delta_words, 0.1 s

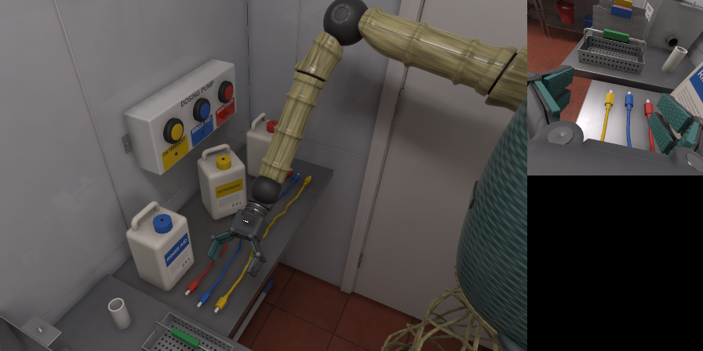R -87 798 623, -41 43 -80, -87 8 49, 112. Camera 898, 0 63 78, 100 0 0

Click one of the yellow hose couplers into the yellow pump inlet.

R right 1 down 4 near 8 tipnear 1 ccw 1 tipleft 2 open 1
